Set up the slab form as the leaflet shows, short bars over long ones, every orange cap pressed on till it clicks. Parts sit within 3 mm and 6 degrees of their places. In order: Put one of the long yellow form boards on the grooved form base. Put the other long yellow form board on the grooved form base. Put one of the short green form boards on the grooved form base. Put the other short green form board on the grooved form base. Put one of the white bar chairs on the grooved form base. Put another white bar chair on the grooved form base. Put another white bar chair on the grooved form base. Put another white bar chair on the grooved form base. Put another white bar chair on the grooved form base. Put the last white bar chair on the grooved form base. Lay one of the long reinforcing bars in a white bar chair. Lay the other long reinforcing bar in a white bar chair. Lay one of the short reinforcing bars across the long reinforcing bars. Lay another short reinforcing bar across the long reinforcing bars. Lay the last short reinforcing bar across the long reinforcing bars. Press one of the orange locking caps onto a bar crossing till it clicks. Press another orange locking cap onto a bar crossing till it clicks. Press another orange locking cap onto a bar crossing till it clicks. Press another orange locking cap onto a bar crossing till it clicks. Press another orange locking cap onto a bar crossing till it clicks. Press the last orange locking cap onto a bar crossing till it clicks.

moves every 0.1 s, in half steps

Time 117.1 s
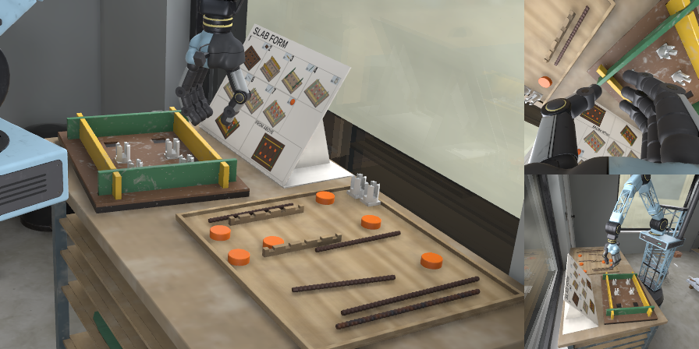C523 R484644673500600499407500538034t500471676i530527678m500527678r470527678e459495592

R500500500500500500500
hold
hold
Ri500501500r500501500
Rt500491504i500513503m500509503r500513503
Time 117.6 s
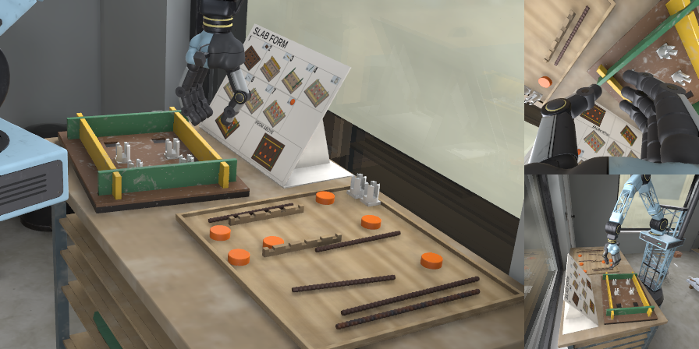C523 R484644673500600499407500538034t500470676i530528678m500528678r470527678e459495593

Rt500470507i500546504m500529506r500545504
Rt500451504i500578491m500549503r500577491
Rt500448497i500579477m500551497r500573482
Rt500463494m500536494r500546481
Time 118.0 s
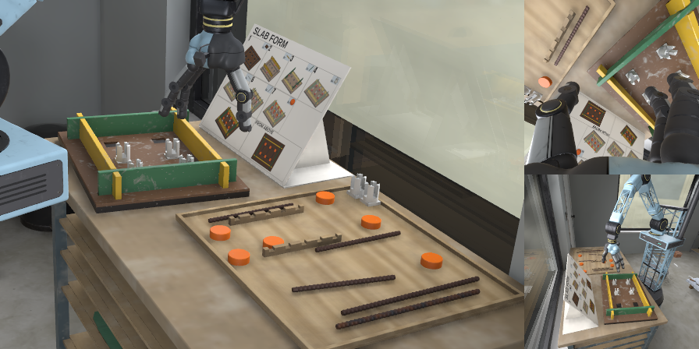C523 R484644673500600499407500538135t500422681i530610669m500580682r470606671e459495593

Rt500478494r500520488
Ri500509492m500506498r500513490
Rt500495498r500510492
R503500500500498500500t500500499m500499500
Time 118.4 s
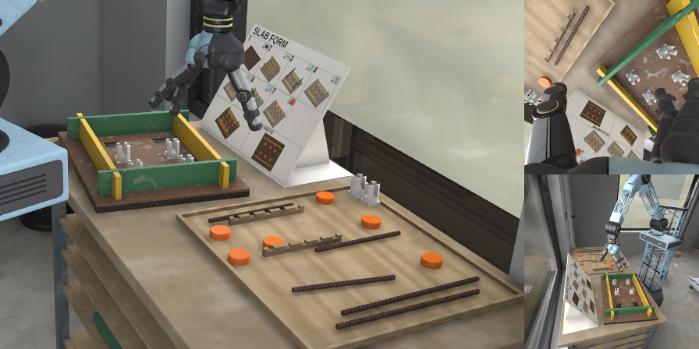C523 R484644673500600499407500538153t500408676i530624657m500590678r470623658e459495593

R520504500500494500500t500504500m500495500
R540508499500488500500t500508500m500492500
R563512501500480500500t500510499m500490499
R579516503501472498500t500510499m500490499
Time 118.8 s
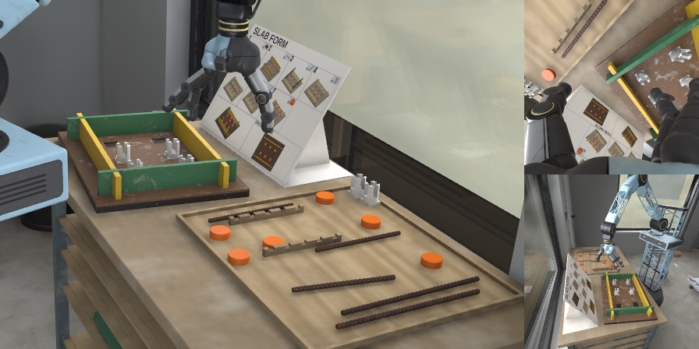C523 R494646673500600499403500526138t500418676i530624657m500579678r470624657e464498592

R592520502501468498500t500509499m500490499
R598522501500468497500t500507500m500490500
R599520502500468497500t500506500m500490500
R598520504501468498500t500506500m500489500
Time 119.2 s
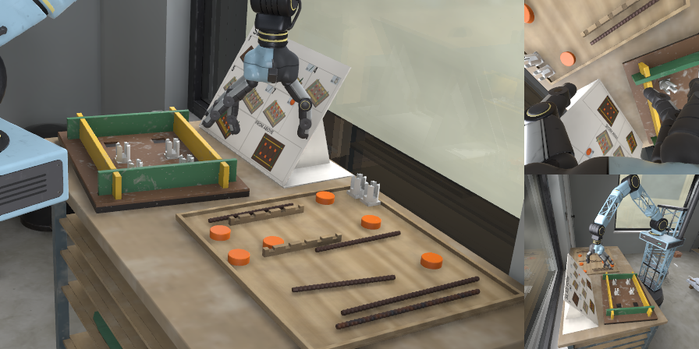C523 R515651674501600499400501501117t500426676i530624657m500567678r470624657e477508591

R599520502501468498500t500507500m500489500
R599522502501468498500t500508499m500489500
R596522503501468498500t500508499m500489500
R596520503501468498500t500508500m500489500
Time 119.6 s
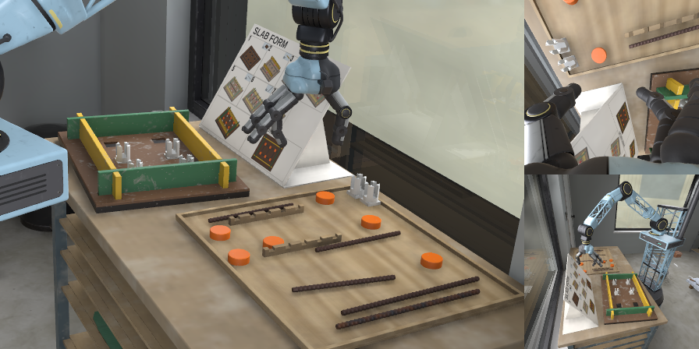C523 R536656675501600500403501476095t500435676i530624657m500553678r470624657e489521589

R598520501502468497500t500508500m500488500
R596520503502468497500t500509500m500488500
R589518502501470498500t500510500m500488500
R578518501500474497500t500510500m500488500
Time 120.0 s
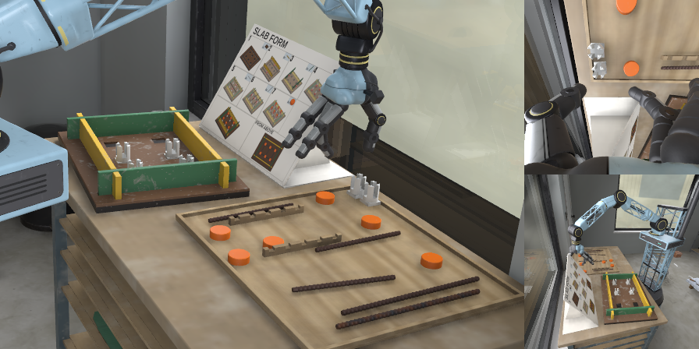C523 R556660675501600501411501454071t500445676i530624657m500539678r470624657e498536588

R556514501501482496500t500509500m500488500
R536508501501488498500t500510500m500489500
R519500501501494498500t500511500m500495500
R507502500t500512500m500496500
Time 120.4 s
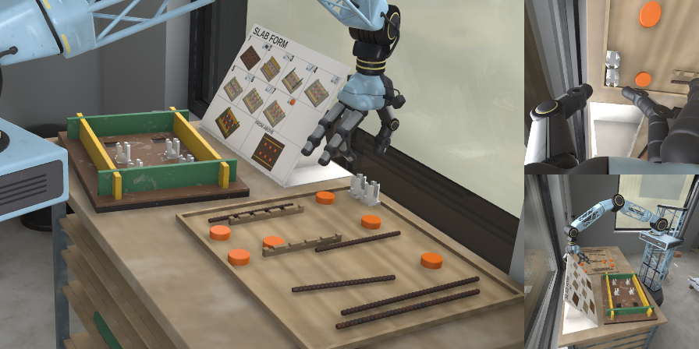C523 R563662676502600502415503447049t500456676i530624657m500528678r470624657e501544588

Rt500512500
Rt500512500
Rt500503499i500500501m500494499
Rt500513496i500497503m500478492r500495504
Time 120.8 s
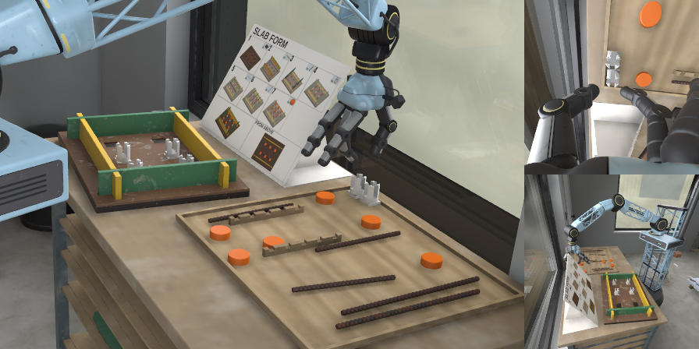C523 R563662676502600502415503447034t500466676i530625657m500523677r470624657e501544588

R500498500t500502500i500500501m500501500r500501500
Rt500503501
R500502500t500500502
R497520500
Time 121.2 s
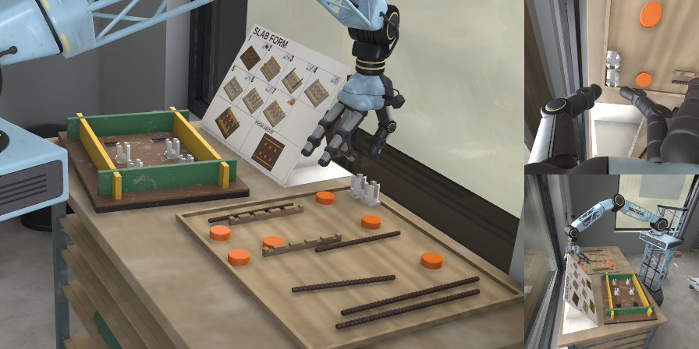C523 R563662676503600502415503447032t500471676i530624657m500525678r470624657e501544588

R497540500
R497548500
R497544500
R497538500
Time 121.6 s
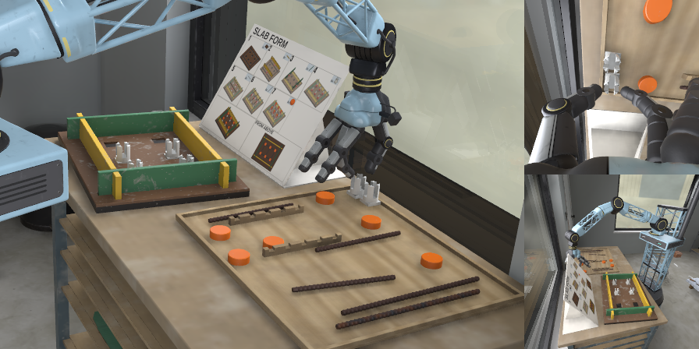C523 R563672676503600502415503447032t500471676i530624657m500526678r470625657e502549590

R500532500
R498520499
hold
R500498500
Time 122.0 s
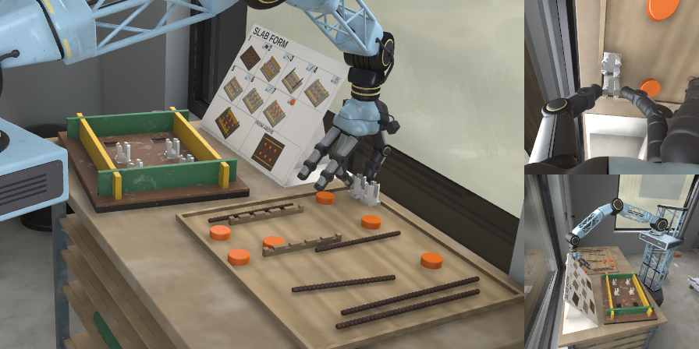C523 R562675676503600502415503447032t500471676i530624657m500526678r470625657e503551590

hold
Rt500502500m500499501
Rt500505500m500496501
Rt500505500m500495500
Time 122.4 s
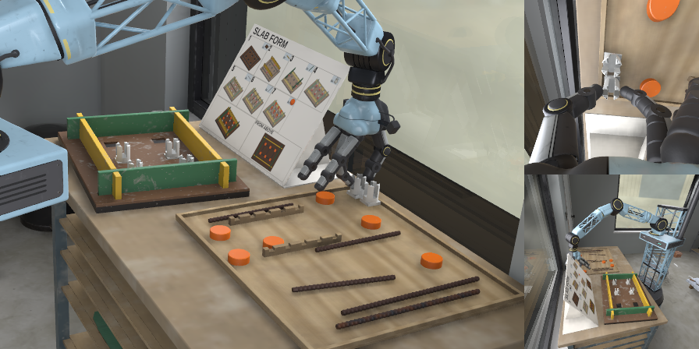C523 R563675676503600502415503447027t500474676i530624657m500524679r470625657e503551590

Rt500505500m500494500
Rt500501500m500498500
Rt500506498i500498502m500490497r500498502
Rt500511496i500493506m500481493r500493506
Rt500516494m500475489
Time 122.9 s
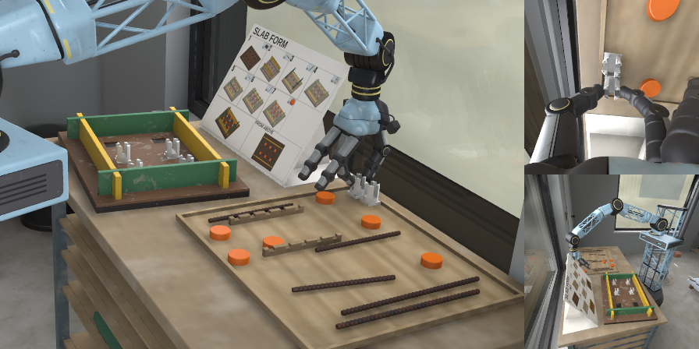C523 R563675676503600502415503447023t500476676i530622659m500521678r470622659e503551590

Ri500492506m500477490r500492506
Rt500516494i500492506m500476490r500492506
Ri500492506r500492506
Ri500492505r500492505
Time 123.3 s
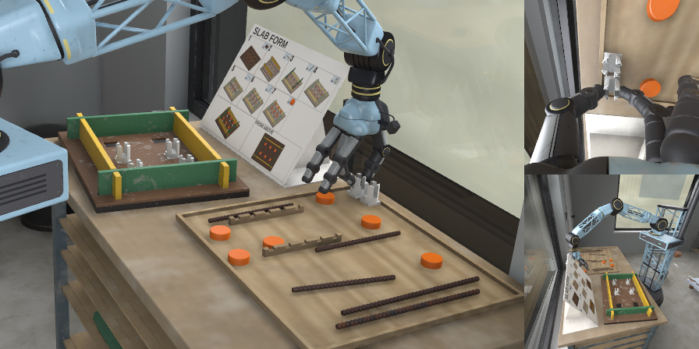C523 R563675676503600502415503447021t500477675i530612667m500521678r470613667e503551590

Ri500492505r500492505
R500496500i500492505r500492505
R500478500i500492505r500492505
R498456499i500494503r500492504
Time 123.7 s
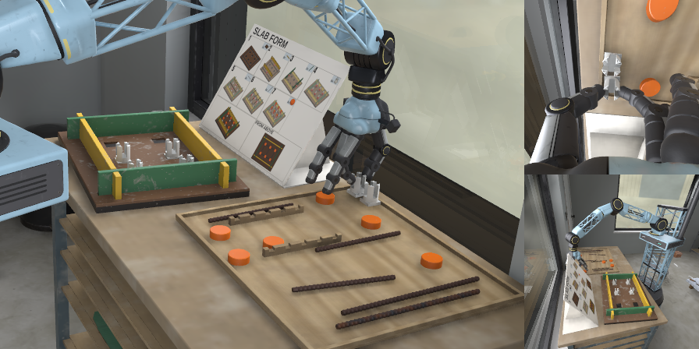C523 R563674676503600502415503447021t500477675i530603673m500521678r470603673e502550590

R498438499
R498428499
R498410499i500497501r500497501
R493400500500502500500
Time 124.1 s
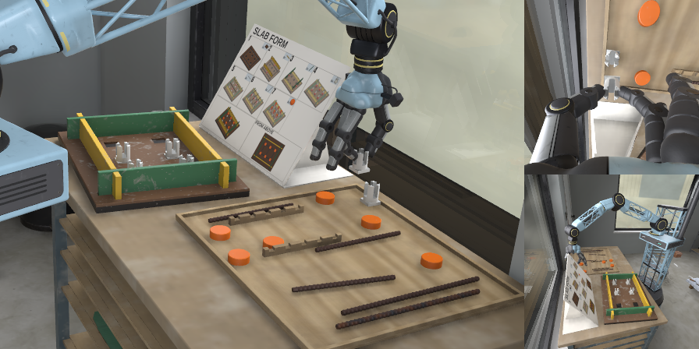C523 R562658676503600502415503447021t500477675i530598675m500521678r470597675e500540588

R470410501499510502500i500496501r500498501
R443432504499518502500
R417464507499528502500
R399490507499534502500
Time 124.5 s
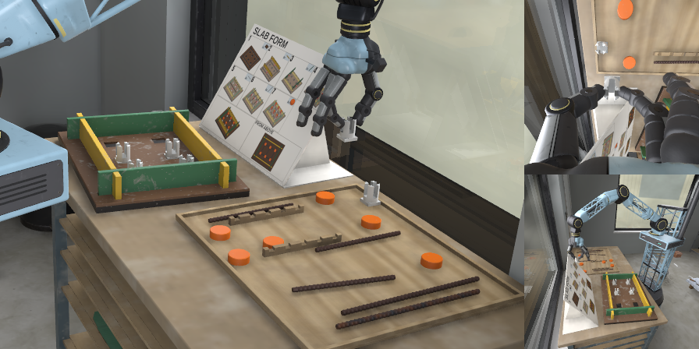C523 R551643676503600502409503459021t500477675i530594676m500521678r470595676e493525586

R393508509499536502500
R389510511499536504500
R389512514499538504500
R392512521499538504500
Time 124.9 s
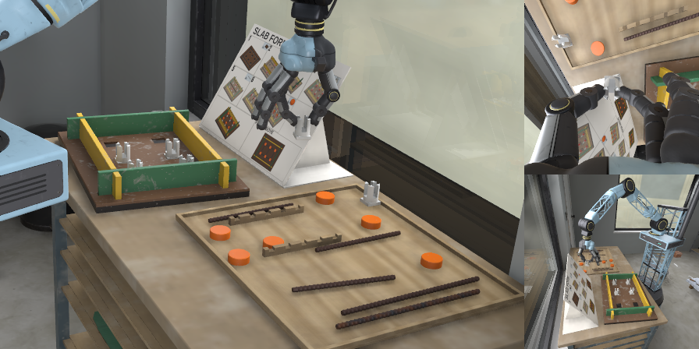C523 R528645678501600501401501486021t500477675i530594676m500521678r470595676e483514589

R393514529500536503500
R394512535500536503500
R396514539500538503500
R397514544500536503500
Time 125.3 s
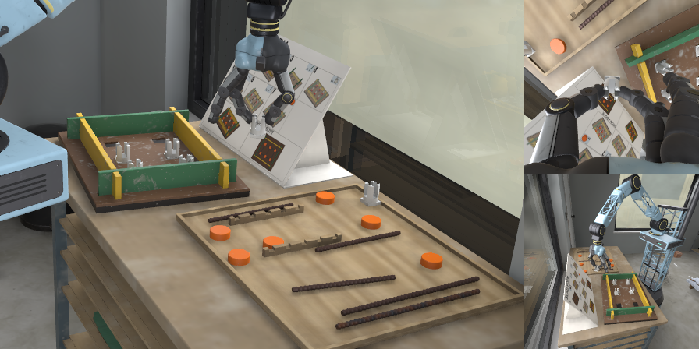C523 R504648685500600501401500515021t500477675i530594676m500521678r470595676e472509597

R399514545500536503500
R397514544500536503500
R399514545500536503500
R397514547500536503500
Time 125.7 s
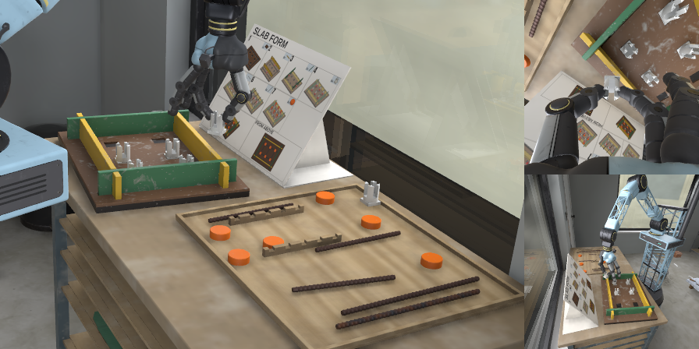C523 R482651695498600501409498541021t500477675i530594676m500521678r470595676e461508607

R399516545500536503500
R397516544503538502500
R398514543503538502500
R397512544502536501500
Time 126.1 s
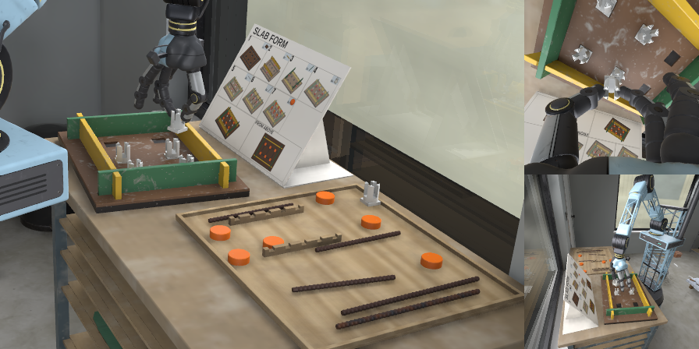C523 R460654705497600503425496565021t500477675i530594676m500521678r470595676e448508616

R399514545502536501500
R399516545503536502500
R399514545503536502500
R403514543502536501500
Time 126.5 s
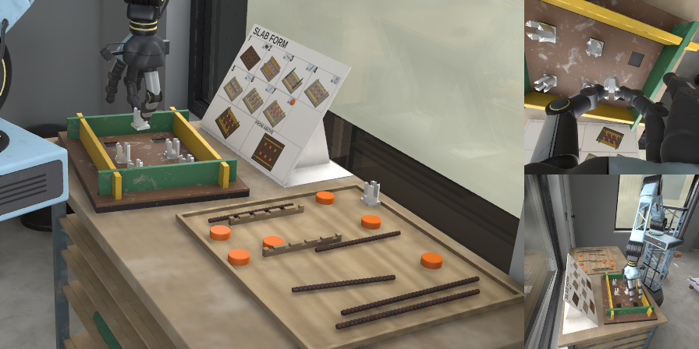C523 R438658714497600504446495584021t500477675i530594676m500521678r470595676e433511625

R414524537502530501500
R434534527502524501500
R464538516502514501500
R487534508
